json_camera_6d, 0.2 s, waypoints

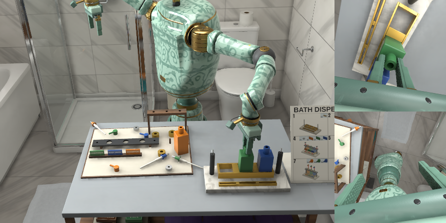R -348 -400 1830, 4 85 53, -47 -45 76, 110. L 305 142 1438, 3 85 52, -20 -50 84, 23. Base. Camera 1032, -3 -85 -53
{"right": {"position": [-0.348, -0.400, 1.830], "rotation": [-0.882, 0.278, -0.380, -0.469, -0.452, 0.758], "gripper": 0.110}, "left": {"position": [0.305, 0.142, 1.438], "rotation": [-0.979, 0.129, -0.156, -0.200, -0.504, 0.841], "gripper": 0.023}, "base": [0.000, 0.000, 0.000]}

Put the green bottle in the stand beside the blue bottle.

{"right": {"position": [-0.348, -0.400, 1.830], "rotation": [-0.882, 0.278, -0.380, -0.469, -0.452, 0.758], "gripper": 0.110}, "left": {"position": [0.305, 0.142, 1.438], "rotation": [-0.979, 0.126, -0.157, -0.200, -0.502, 0.842], "gripper": 0.038}, "base": [0.000, 0.000, 0.000]}
